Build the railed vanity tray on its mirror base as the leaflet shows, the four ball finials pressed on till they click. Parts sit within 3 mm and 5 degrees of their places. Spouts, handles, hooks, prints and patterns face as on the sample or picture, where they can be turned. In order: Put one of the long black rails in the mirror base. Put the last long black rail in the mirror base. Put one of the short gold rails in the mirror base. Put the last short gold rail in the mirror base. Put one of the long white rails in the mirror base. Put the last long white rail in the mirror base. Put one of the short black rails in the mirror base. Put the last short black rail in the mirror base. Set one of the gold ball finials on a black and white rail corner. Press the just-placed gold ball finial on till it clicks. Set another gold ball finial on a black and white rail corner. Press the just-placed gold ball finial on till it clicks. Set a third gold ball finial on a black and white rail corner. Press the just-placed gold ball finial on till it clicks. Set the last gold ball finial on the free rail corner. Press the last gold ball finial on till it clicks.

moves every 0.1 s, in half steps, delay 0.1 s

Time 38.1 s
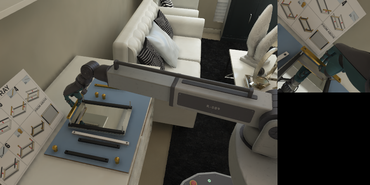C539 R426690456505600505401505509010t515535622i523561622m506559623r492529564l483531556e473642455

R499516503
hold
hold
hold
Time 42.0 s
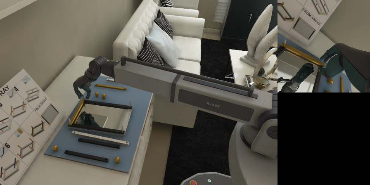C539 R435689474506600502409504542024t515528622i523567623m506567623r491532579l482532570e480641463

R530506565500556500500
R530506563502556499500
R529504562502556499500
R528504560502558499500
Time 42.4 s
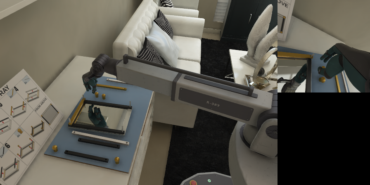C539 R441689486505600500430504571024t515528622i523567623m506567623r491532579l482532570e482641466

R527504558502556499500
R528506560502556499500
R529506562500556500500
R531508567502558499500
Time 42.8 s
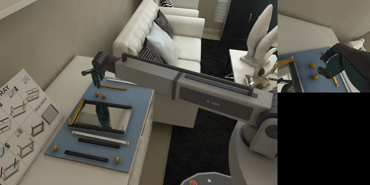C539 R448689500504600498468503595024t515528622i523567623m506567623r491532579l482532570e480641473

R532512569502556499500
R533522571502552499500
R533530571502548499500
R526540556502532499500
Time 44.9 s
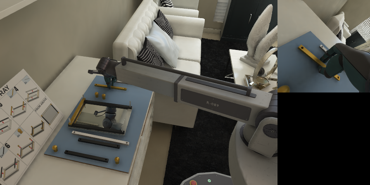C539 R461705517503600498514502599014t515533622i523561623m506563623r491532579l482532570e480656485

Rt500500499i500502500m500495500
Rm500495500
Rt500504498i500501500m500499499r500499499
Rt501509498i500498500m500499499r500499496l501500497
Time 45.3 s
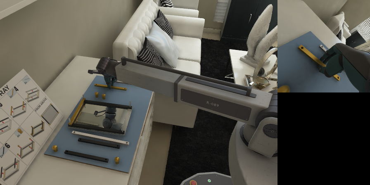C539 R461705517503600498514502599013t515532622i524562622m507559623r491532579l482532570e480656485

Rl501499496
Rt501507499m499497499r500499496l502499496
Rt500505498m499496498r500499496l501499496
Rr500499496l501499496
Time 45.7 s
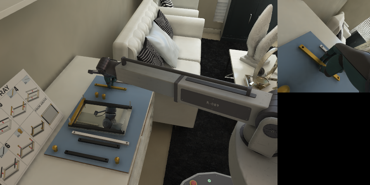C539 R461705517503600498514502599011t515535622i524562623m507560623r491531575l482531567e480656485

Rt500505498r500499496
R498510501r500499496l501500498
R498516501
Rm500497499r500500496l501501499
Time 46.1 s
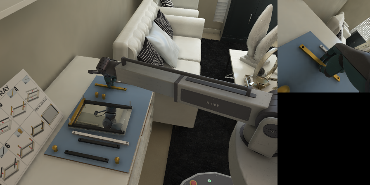C539 R461706517503600498514502599011t515535622i524561623m506559622r492529571l483531562e480657485

hold
R497502504
R497488504
R498468501
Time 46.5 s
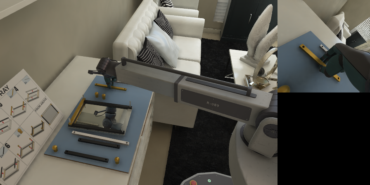C539 R461705517503600498514502599011t515535622i524561623m506560623r492530569l483531561e480656485

R498448501
R498436501
R499432503
R499440503
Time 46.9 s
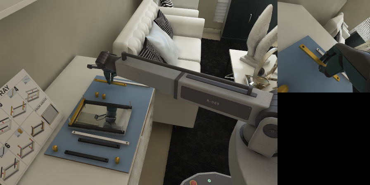C539 R461693517503600498514502599011t515535622i524561623m506560623r492530569l483531561e480644486

R496454502
R496476502
hold
hold
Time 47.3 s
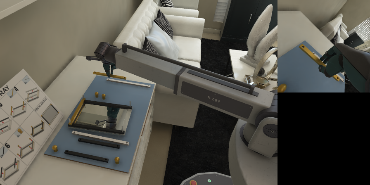C539 R461684517503600498514502599011t515535622i524561623m506560623r492530569l483531561e480638486

hold
hold
B499500500
B490499500
R498502501 B476498500
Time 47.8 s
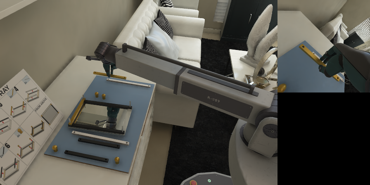C539 R462685517503600498514502599011t515535622i524561623m506560623r492530569l483531561e481638485

B465498499
B465498499
B474498500
hold
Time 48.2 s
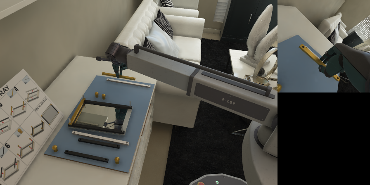C539 R477683513502600498514502599011t515535622i524561623m506560623r492530569l483531561e494638483

hold
hold
hold
hold
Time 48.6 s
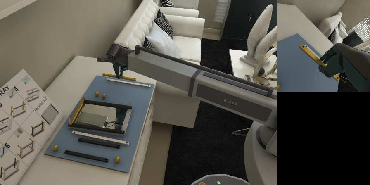C539 R476685514503600498514502599011t515535622i524561623m506560623r492530569l483531561e494638483

hold
hold
R505504482500496500500
R510504460500488500500
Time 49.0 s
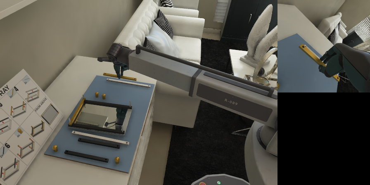C539 R476684513503600498514502599011t515535622i524561623m506560623r492530569l483531561e494638483

R511502439500474500500
R512504435498462501500
R511504438497454499500
R510504440499452498500
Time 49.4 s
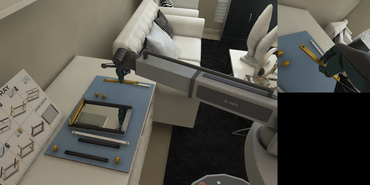C539 R480684499503600498488502599011t515535622i524561623m506560623r492530569l483531561e505638469

R507502444500452500500
R509504447498452501500
R509504449497452499500
R508504450497452499500
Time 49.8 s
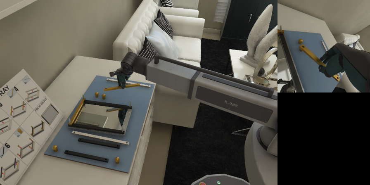C539 R482684487504600500454502589011t515535622i524561623m506560623r492530569l483531561e516637461

R506502451498452501500
R508502452500452500500
R508504452499452498500
R508504450497452499500
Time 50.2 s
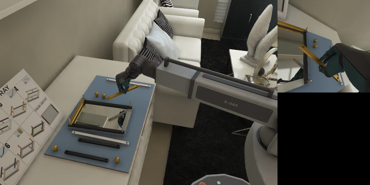C539 R484684476505600501427503568011t515535622i524561623m506560623r492530569l483531561e525637456

R507504448497452499500
R509504447497452499500
R510504445499452498500
R510504442500452500500
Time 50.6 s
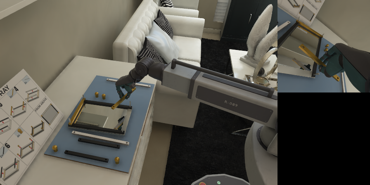C539 R486684465505600503408503538011t515535622i524561623m506560623r492530569l483531561e531637453

R512506435497452499500
R512512435497458499500
R509518447497474499500
R506522460497488499500
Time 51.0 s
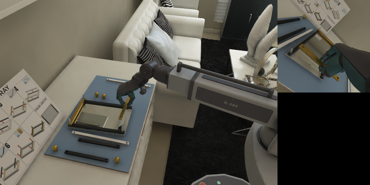C539 R489686452504600504401504511011t515535622i524561623m506560623r492530569l483531561e535638447

R503516479
hold
hold
hold
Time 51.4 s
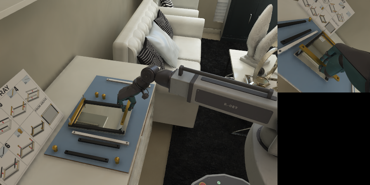C539 R490687448504600504400504509011t515535622i524561623m506560623r492530569l483531561e536639445

R496508500499500498500
R496512500500498496500
R496512500
R496510502
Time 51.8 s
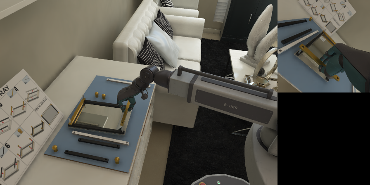C539 R489689448506600504400505508011t515535622i524561623m506560623r492530569l483531561e535639445

hold
hold
hold
R499506503
R499508503497498499500
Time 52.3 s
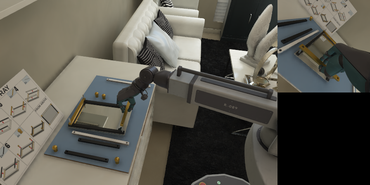C539 R489689448506600504400505508011t515535622i524561623m506560623r492530569l483531561e535640445

R498508501
R498510501
R498512501
R499514503
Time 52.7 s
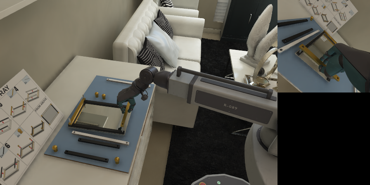C539 R489691448506600503400506507011t515535622i524561623m506560623r492530569l483531561e535641446

R499512503
hold
hold
hold
R496514502
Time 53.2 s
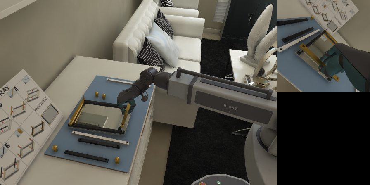C539 R490692448506600503400506507011t515535622i524561623m506560623r492530569l483531561e535642446

R497526504
R499534503
R499534503
R498530501
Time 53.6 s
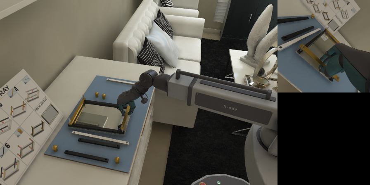C539 R490696448506600503400506507011t515535622i524561623m506560623r492530569l483531561e535646446

R498526501
R499518503
hold
hold
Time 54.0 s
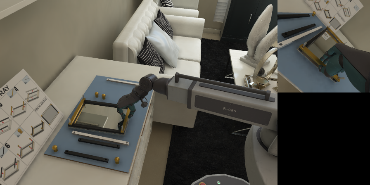C539 R490700448506600503400506507011t515535622i524562623m506560623r492530569l483531561e535649446

hold
Rt500502500m500498500r500500499
R498502501t500501500i500501500m500501500r500500499l500500499
R498500501t500499500r499500500l499500500
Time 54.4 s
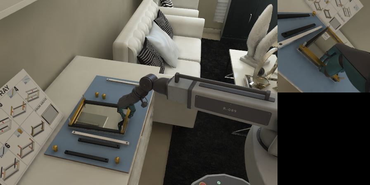C539 R490700448506600503400506507012t515534622i524562623m506560623r492530569l483531561e535649446

R498498501i500501500r499500500l500500501
R497496504t500499499i500501500m500501499r500500501l500500501
R497492504t500498500i500502501m500502500r501500500
R499486503t500495500i500505500m500506500r500501503l500500502
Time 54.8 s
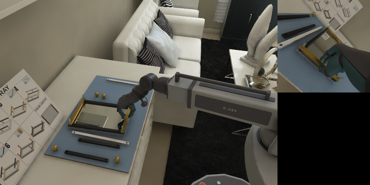C539 R489698448506600503400506507014t515533622i524563623m506561622r492530570l483531561e535647446

R498482501i500504500r500500504l500501504
R498480501t500496500r499501506l500501507
R499480503r500501505l500501507
R499486503l500500504
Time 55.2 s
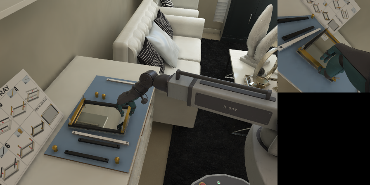C539 R489694448506600503400506507023t515529622i524567623m506567623r491530575l482532566e535643446

R499494503r500501502l500501504
R496500502
hold
Rl500500501
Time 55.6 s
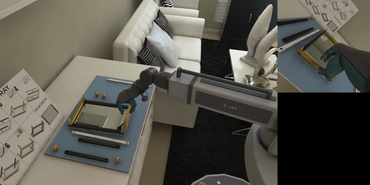C539 R490692448506600503400506507024t515528622i524567623m506567623r491531578l482532570e535642446

hold
R499502503
R499490503
R499480503
R498486501
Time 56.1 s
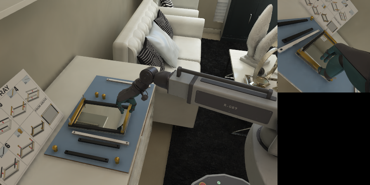C539 R490689448506600503400506507024t515528622i524567623m506567623r491532578l482532570e535640446

hold
hold
R497504504
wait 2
B503500500
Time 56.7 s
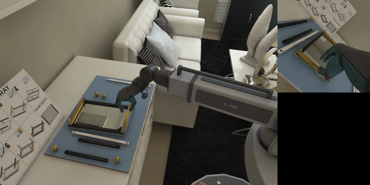C539 R489688448506600503400506507024t515528622i524567623m506567623r491532578l482532570e535639446

B510501500
B516501500
B514501500
hold
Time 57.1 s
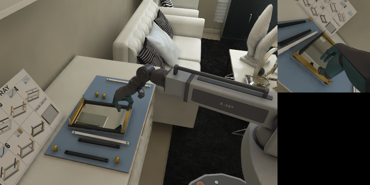C539 R484689449506600503400506507024t515528622i524567623m506567623r491532578l482532570e530639447

hold
hold
hold
hold
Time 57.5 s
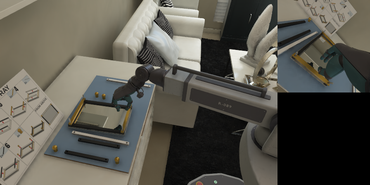C539 R485688449506600503400506507024t515528622i524567623m506567623r491532578l482532570e530639447

hold
hold
R500504509
R502504532500504500500
R501504559500510500500
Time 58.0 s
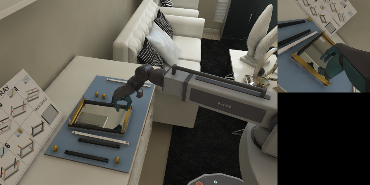C539 R485688450506600503400506508024t515528622i524567623m506567623r491532578l482532570e530639449

R501504581500526500500
R500504595500544500500
R501504592500554500500
R501504588501556502500
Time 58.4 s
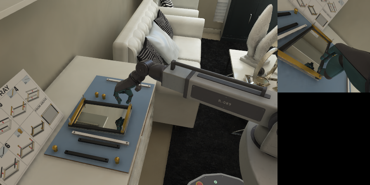C539 R485688468506600501405505530024t515528622i524567623m506567623r491532578l482532570e529640459

R501504581503558501500
R500506580502558499500
R500504575502558499500
R499504573503558501500
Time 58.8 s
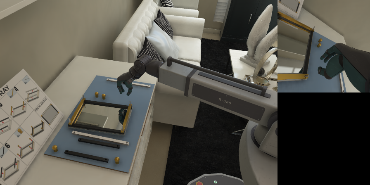C539 R486688484505600499425505566024t515528622i524567623m506567623r491532578l482532570e525640465

R499504573503558501500
R501504572502556499500
R501504577502558499500
R501504577504558498500
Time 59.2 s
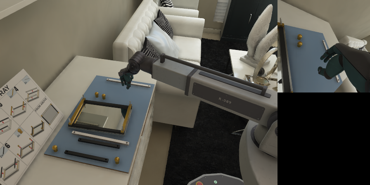C539 R486688500503600497458504591024t515528622i524567623m506567623r491532578l482532570e518641473

R501506581504558498500
R500510586502556499500
R499520589502554499500
R499530587501546497500
